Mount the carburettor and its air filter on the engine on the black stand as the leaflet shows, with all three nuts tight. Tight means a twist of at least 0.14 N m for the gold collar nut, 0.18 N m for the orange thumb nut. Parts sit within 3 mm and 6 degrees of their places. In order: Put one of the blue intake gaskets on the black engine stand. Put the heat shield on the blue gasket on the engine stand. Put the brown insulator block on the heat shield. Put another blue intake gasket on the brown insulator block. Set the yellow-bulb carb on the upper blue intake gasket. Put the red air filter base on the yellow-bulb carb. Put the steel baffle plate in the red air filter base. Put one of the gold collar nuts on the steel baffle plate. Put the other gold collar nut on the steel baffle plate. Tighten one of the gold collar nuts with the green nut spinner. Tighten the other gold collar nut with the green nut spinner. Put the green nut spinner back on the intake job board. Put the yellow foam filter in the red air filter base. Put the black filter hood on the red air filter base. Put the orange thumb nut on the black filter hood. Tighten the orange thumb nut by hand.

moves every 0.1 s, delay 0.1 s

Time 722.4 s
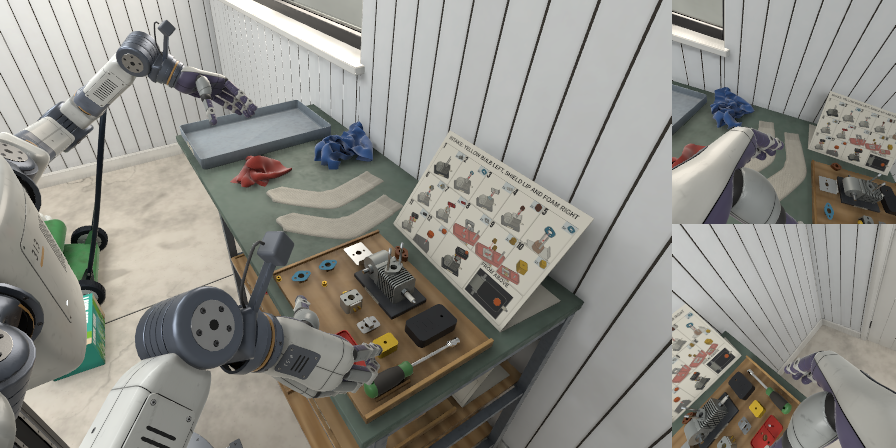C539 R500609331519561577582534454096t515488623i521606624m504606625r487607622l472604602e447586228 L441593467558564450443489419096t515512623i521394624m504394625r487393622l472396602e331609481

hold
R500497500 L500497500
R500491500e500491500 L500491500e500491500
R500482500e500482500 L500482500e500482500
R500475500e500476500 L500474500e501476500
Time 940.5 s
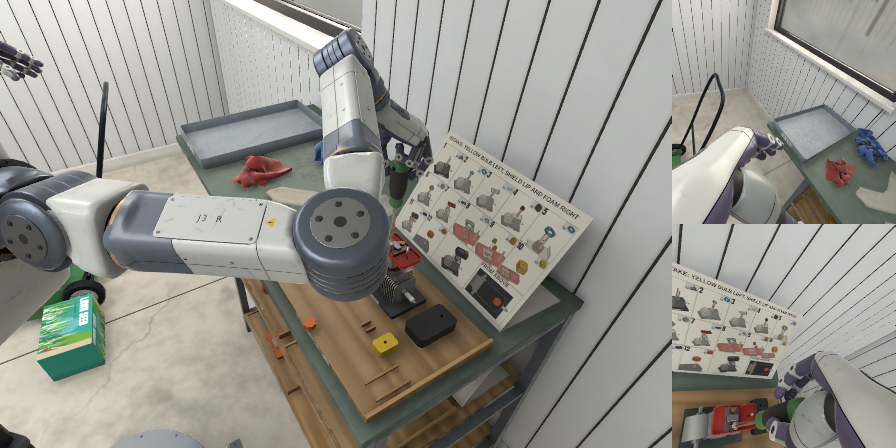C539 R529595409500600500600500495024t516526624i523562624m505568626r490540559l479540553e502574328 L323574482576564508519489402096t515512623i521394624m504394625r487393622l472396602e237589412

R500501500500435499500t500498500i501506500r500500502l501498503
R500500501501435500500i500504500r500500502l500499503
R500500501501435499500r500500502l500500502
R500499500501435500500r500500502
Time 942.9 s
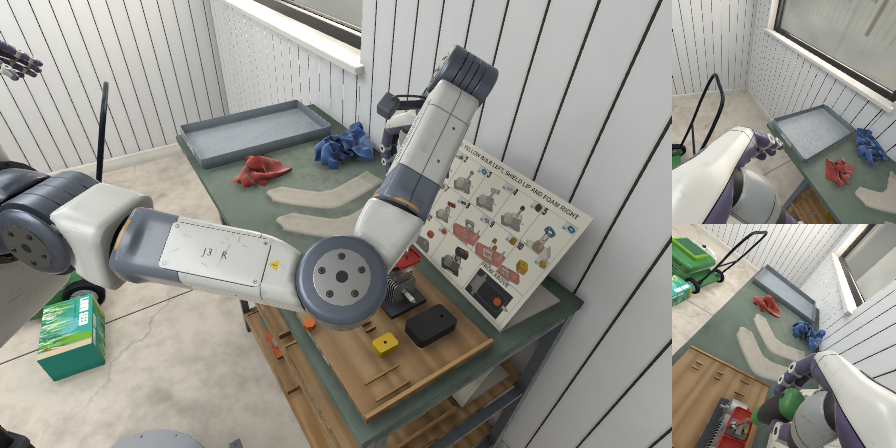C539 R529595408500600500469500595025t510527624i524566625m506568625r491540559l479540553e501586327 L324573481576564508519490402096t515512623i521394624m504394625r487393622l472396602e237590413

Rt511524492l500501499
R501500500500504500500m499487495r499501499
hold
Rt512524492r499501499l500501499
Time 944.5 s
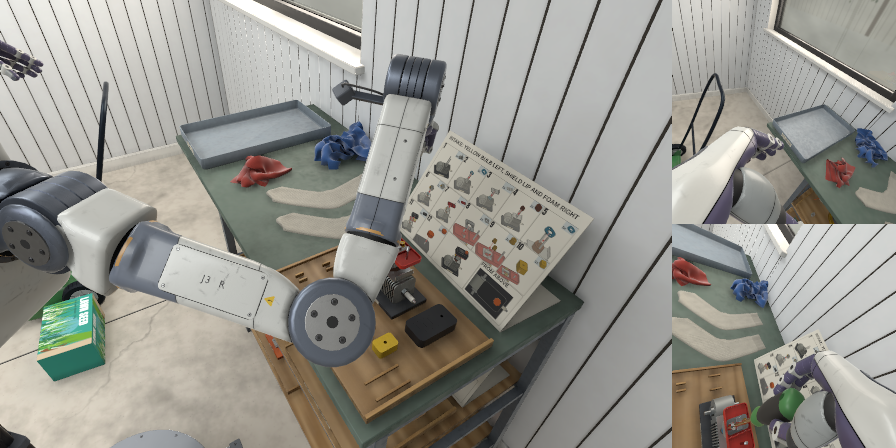C539 R529595408500600500530500595025t511527624i524566625m507568625r490543556l478542550e498595325 L323574482576564508519490402096t515512623i521394624m504394625r487393622l472396602e237590413

hold
R501500500500504500500
R501500500500502500500
hold
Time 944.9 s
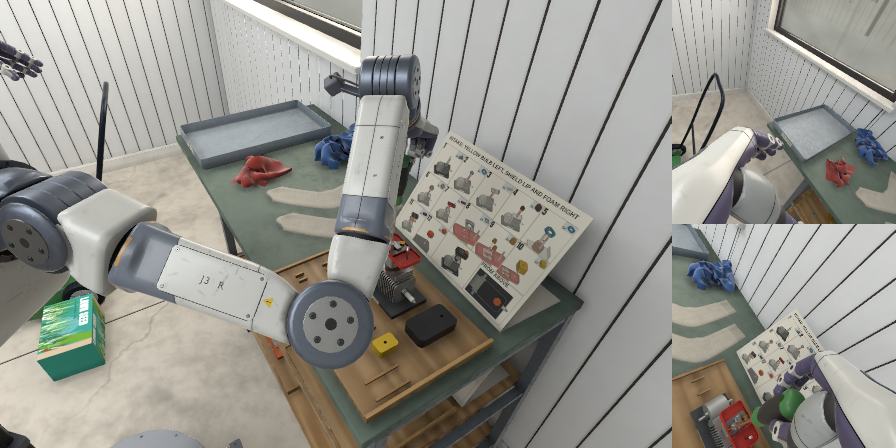C539 R529595409500600500552500585025t511527624i524565625m507568625r490543556l478542550e498596324 L323574482576564508519489402096t515512623i521394624m504394625r487393622l472396602e237590413

hold
R501500500500511500500
R501500500500526500500
R501500500500529500500
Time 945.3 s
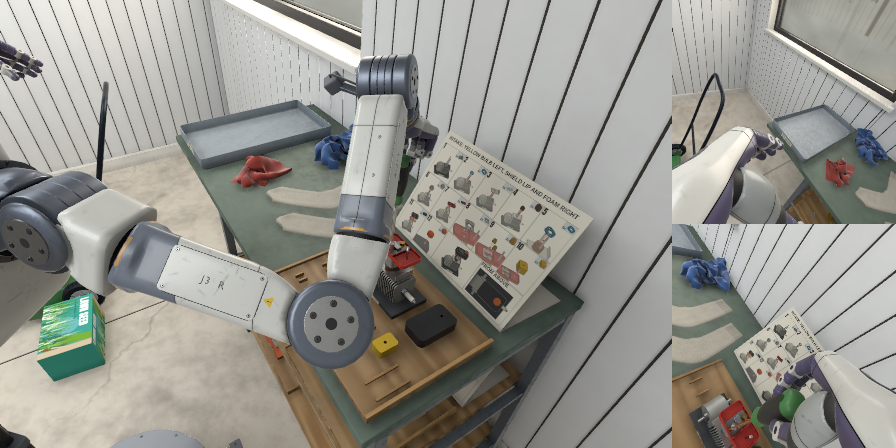C539 R529595409500600500559500581025t511527624i524565625m507568625r490543556l478542550e498596324 L323574482576564508519490402096t515512623i521394624m504394625r487393622l472396602e237590413

R501499500500518500500
hold
Rm498485495
hold
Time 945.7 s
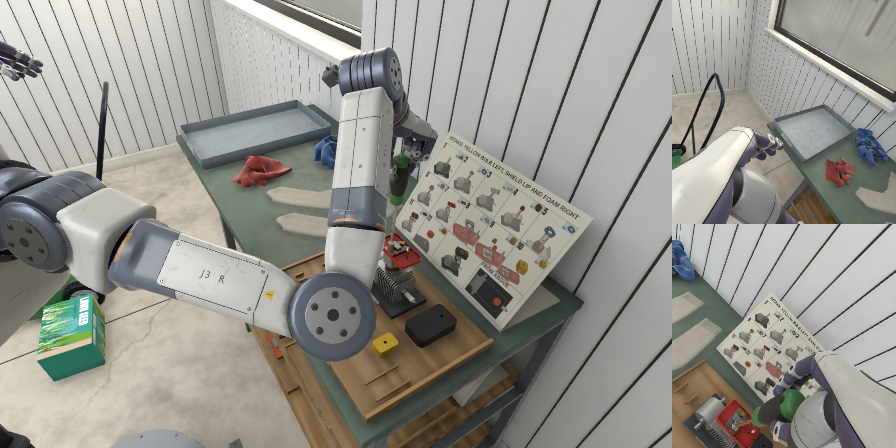C539 R529595409500600500574500567025t510527624i524564625m507569625r490543556l478542550e499593325 L323574482576564508519489402096t515512623i521394624m504394625r487393622l472396602e237590413

R501500499500498500500
R501500500500484500500
R500499500500471500500t516525492m500487495
R501499500500468500500
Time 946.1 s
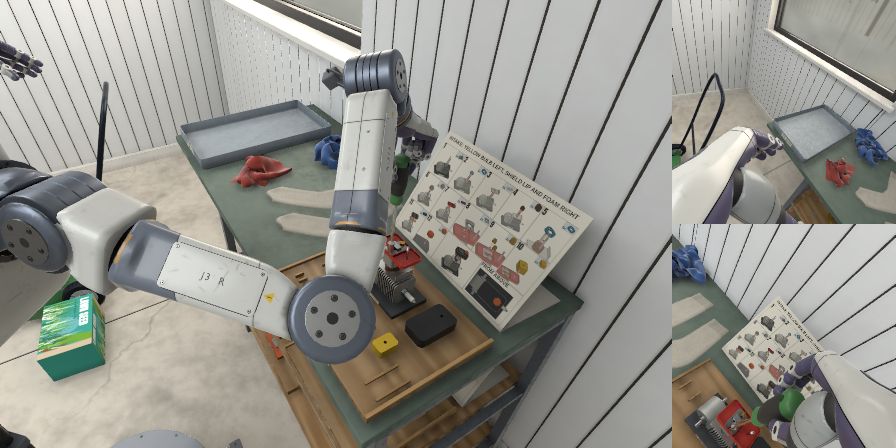C539 R529595409500600500564500577025t514527624i524565625m505568625r490543556l478542550e499594324 L323574482576564508519489402096t515512623i521394624m504394625r487393622l472396602e237590413

R501498500500475500500
R500497500500490500500e501495499
R499496500500503500500t506523492i497487496m500491496
R499493500501510500500t504523492
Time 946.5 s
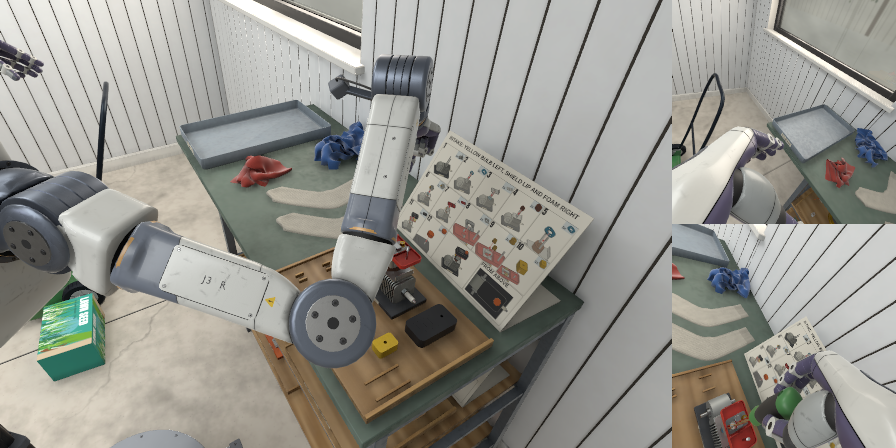C539 R529595408500600499542501591024t521527624i524567625m505566625r490543556l478542550e498595325 L324574482576564508519489402096t515512623i521394624m504394625r487393622l472396602e237590413

R499490500501509500500
R499487500501506499500t504523492i498487496
R499484500
R498484500t499523492i499488496m501490496
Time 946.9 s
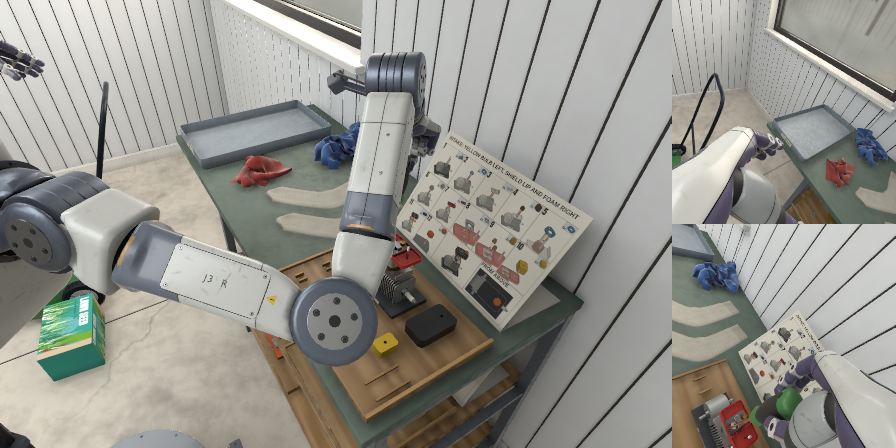C539 R529594409499600500549501587025t518527624i523567625m505567625r490543556l478542550e499594324 L324574482576564508519489402096t515512623i521394624m504394625r487393622l472396602e237590413

hold
hold
hold
hold
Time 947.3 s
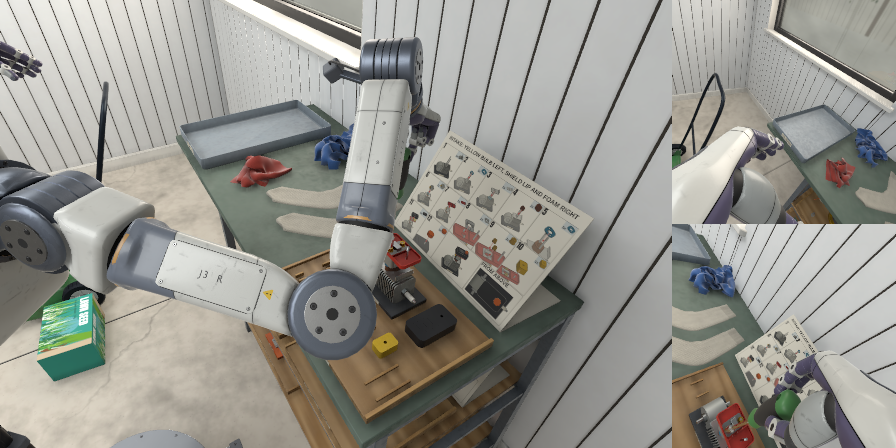C539 R529589409501600501550499586025t518527624i523566625m506568625r490543556l478542550e499592325 L323574482576564508519490402096t515512623i521394624m504394625r487393622l472396602e237589412

hold
Rt501523493i499489497m500489496
R499501499
R500502499
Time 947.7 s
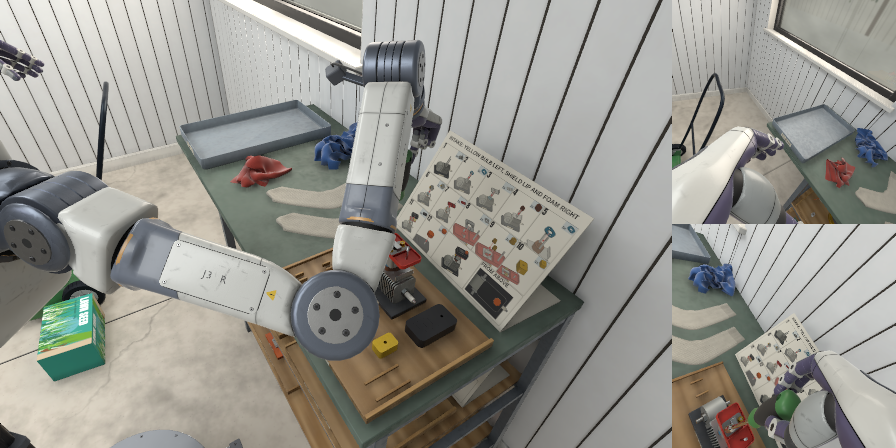C539 R529590409500600500551500586025t518527624i524566625m506568625r490543556l478542550e499592325 L324574482576564508519490402096t515512623i521394624m504394625r487393622l472396602e237590413

hold
hold
hold
hold
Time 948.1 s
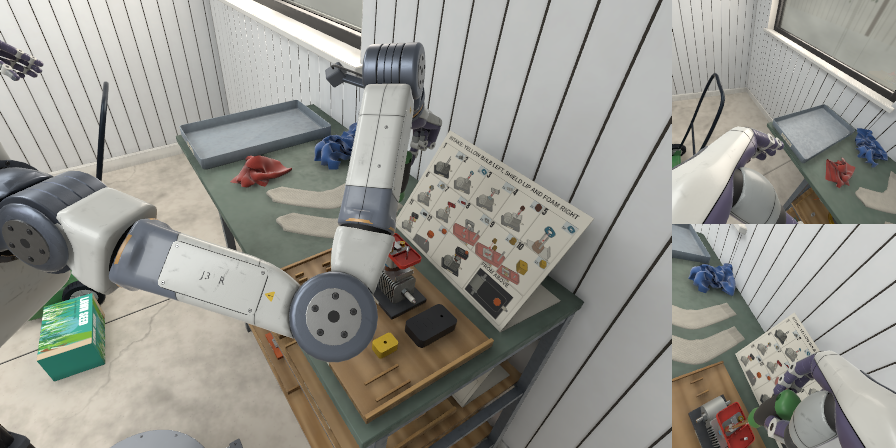C539 R529591408500600500550499586025t518527624i524566625m506568625r490543556l478542550e499593325 L323574482576564508519490402096t515512623i521394624m504394625r487393622l472396602e237590413

R499500500500494500500t502523492
R500500500500489500500
R500499500500488500500
R501499499500492501500
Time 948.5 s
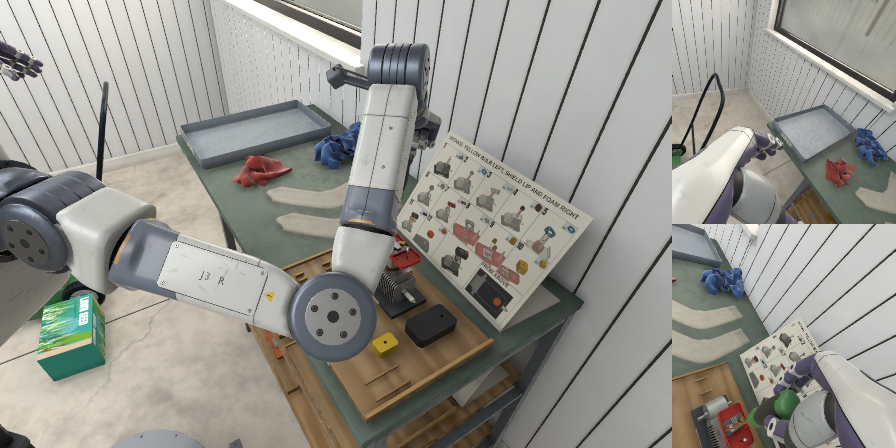C539 R529591408500600500543500591024t519528624i524566625m506568625r490543556l478542550e499593325 L323574482576564508519489402096t515512623i521394624m504394625r487393622l472396602e237590413

R500498500500502500500
R500497500500512500500
R499496501500513500500
R499497500500507500500
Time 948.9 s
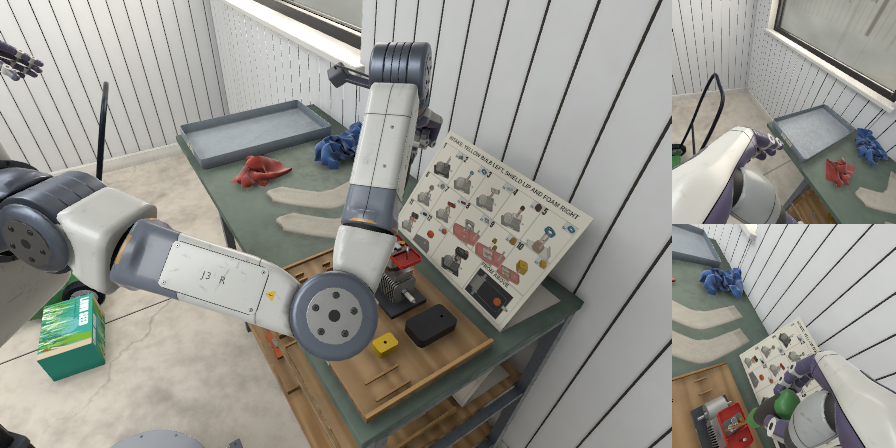C539 R529590408500600500547500588024t519528624i524566625m506568625r490543556l478542550e499593325 L323574482576564508519490402096t515512623i521394624m504394625r487393622l472396602e237590413

R500498500
hold
hold
hold
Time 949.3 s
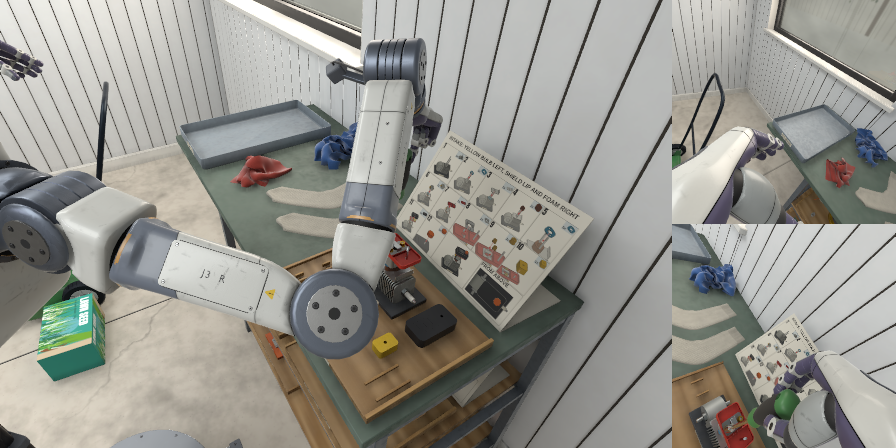C539 R529590408500600500550500586024t519528624i524566625m506568625r490543556l478542550e499592325 L323574482576564508519490402096t515512623i521394624m504394625r487393622l472396602e237590413

R499499500
R498498500
R498497500
hold
Rt502523493i498489497
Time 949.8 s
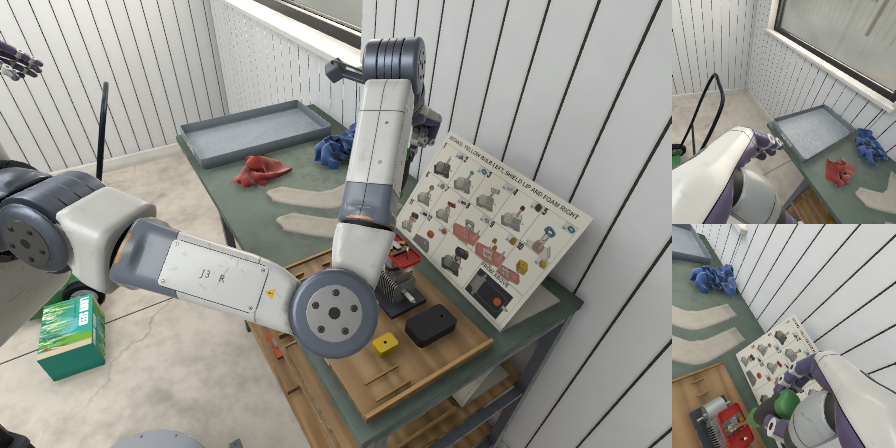C539 R529589408500600500550500587024t519528624i524566625m506568625r490543556l478542550e499592325 L323574482576564508519490402096t515512623i521394624m504394625r487393622l472396602e237590413

hold
hold
R499495497502506500500
R498492492505512501500
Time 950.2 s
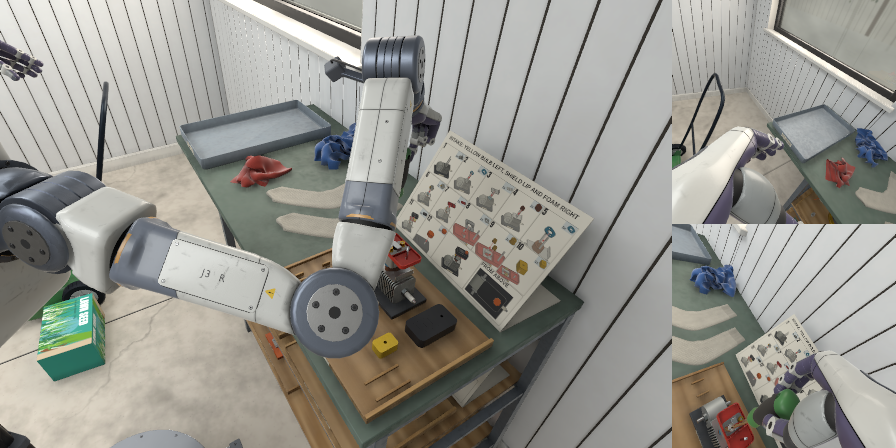C539 R529589408500600500550500587024t521528624i524567625m506567625r490543556l478542550e499592325 L323574482576564508519489402096t515512623i521394624m504394625r487393622l472396602e237590413

R495498482507520501500
R492508472508525502500
R490516465508528503500e482543489
R489517464509529503500e479540487
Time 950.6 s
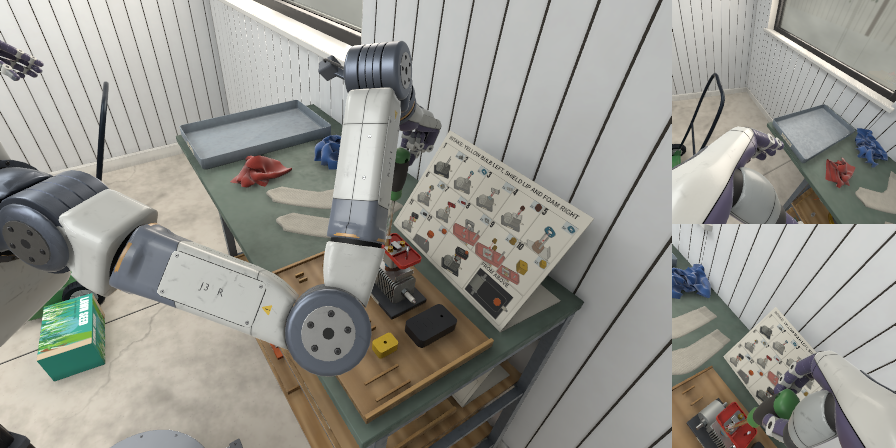C539 R527589403500600509569494572024t521528625i524567625m506567625r490543556l478542550e497600324 L323574482576564508519489402096t515512623i521394624m504394625r487393622l472396602e237590413

R490518464509529503500t499522492i498488497e478532480
R490518465509529503500e477524474
R491519466509529502500e476519468
R492519468509528502500e475515467
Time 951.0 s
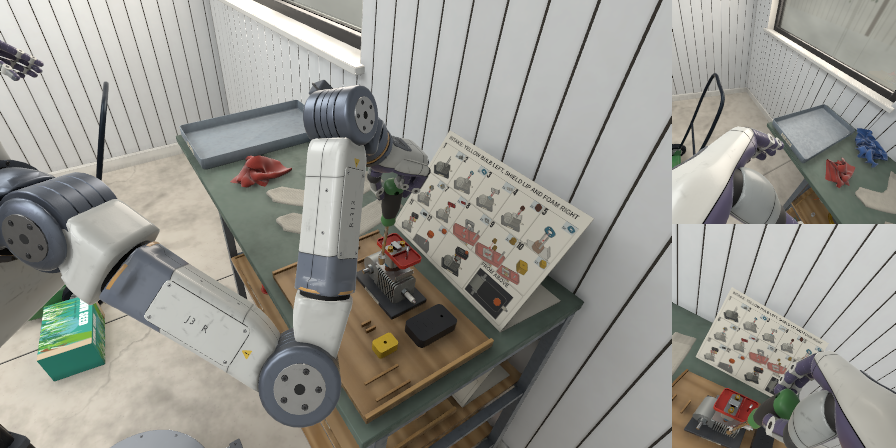C539 R523596389502598522591490539024t521528624i523567626m506567625r490543556l478542550e488614317 L323574482576564508519489402096t515512623i521394624m504394625r487393622l472396602e237590412

R495522469510528501500e472519472
R497523471511528500500e470524481
R499525473511528498500
R500525475511528497500
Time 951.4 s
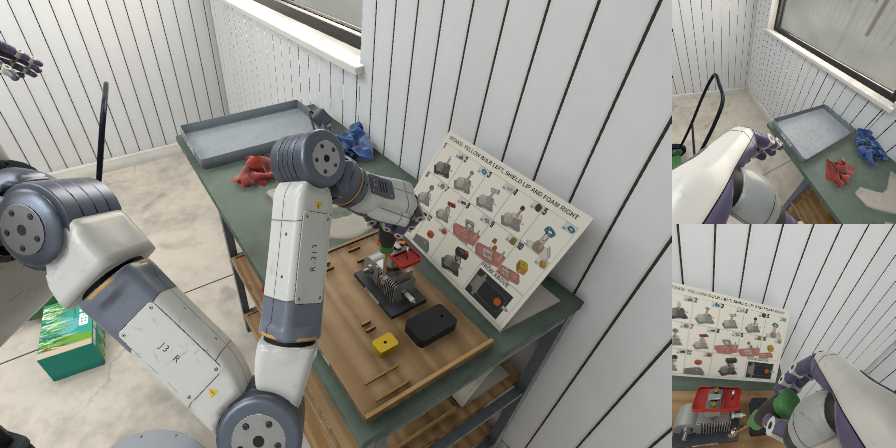C539 R521603379509594532599488505024t521528624i523567626m506567625r490543556l478542550e477622306 L323574482576564508519490402096t515512623i521394624m504394625r487393622l472396602e237590412

R502528477512528497500
R503529479513527496500
R505531480513527495500e459526496
R506531481512527494500t498522493e461523499
